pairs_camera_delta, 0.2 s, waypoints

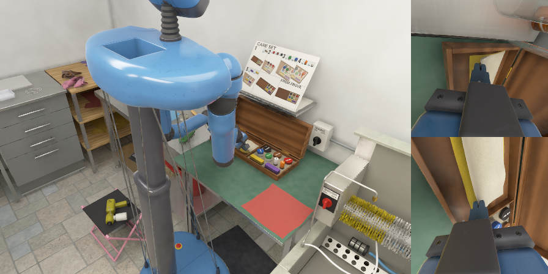R 239 66 1787, 43 48 77, 62 -77 14, 2. L 105 -17 1909, 42 48 77, 62 -77 14, 2. Base. Camera 1949, 0 -83 -56

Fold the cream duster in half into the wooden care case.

R: position x=-5 y=+7 z=-1 grip=-2 | L: position x=-6 y=+7 z=-1 rotation rx=+0.0 ry=-0.1 rz=+0.0 grip=-2 | base forward=+0 left=+0 turn_left=+0.0
